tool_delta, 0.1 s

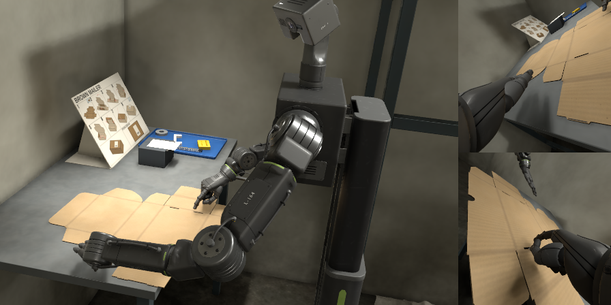R -15 823 1458, -20 98 -9, -86 -22 -46, 0, tips 28 65 79, 24 91 102, 4 34 54, -8 31 50, -19 32 45. L -283 819 1082, -1 97 23, 48 21 -85, 23, tips 46 -87 62, 22 -118 85, 4 -129 86, -15 -122 82, -33 -104 71. Base. Camera 1699, 3 39 92, 100 -7 0

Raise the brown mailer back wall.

R574496495505504486500t500500500i500500500m500500500r500500500l500500500 L492492501504500505500i500498497m500500500r500501501l500499500 B500500500
